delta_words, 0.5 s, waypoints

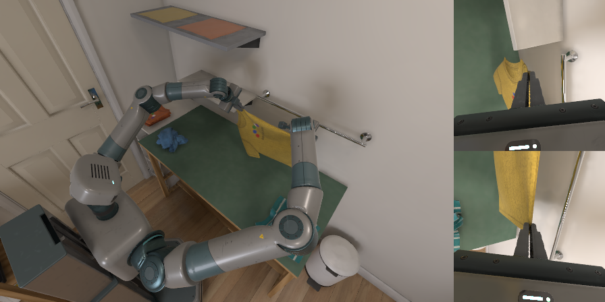R 374 632 652, 44 75 50, 50 -66 56, 4. L 85 633 910, 44 74 50, 49 -67 56, 4. Base. Camera 995, 1 73 68, 100 -2 0

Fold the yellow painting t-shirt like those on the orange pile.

R right 1 away 1 tipaway 0 open 2 L right 0 tipaway 0 open 2 B500500500
